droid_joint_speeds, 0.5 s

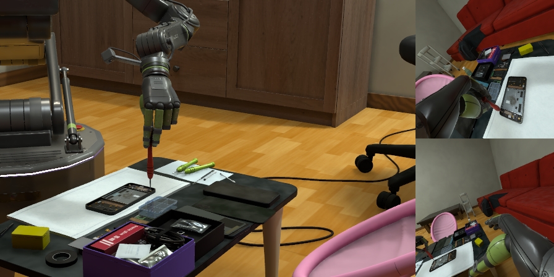R joints 30 38 -24 82 101 -42 1, 579 -169 519, 6 86 -50, 97 6 22, 96, tips 15 -12 123, 21 106 124, 4 106 125, -13 107 122, -28 104 102. L joints 29 48 -38 93 36 -51 34, 550 302 392, 9 -7 -99, -100 0 -9, 0, tips 13 -41 124, 25 -56 126, 6 -51 124, -11 -43 56, -22 -42 51. Torso joints 13. Camera 1878 70 796, -93 25 -28, 25 97 2

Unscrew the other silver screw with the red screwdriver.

[0.00, 0.00, 0.00, 0.00, 0.00, 0.00, 0.00, 0.00, 0.000, 0.000, 0.000, 0.000, 0.000, 0.000, 0.000, 0.000, 0.000, 0.000, 0.000, 0.000, 0.000, 0.000, 0.000, -0.05, -0.39, 0.12, 0.09, -0.87, -0.79, 0.99, 1.00, 0.003, 0.000, 0.000, 0.000, 0.000, 0.000, 0.000, 0.000, 0.000, 0.000, 0.000, 0.000, 0.000, 0.000, 0.000, 0.000]
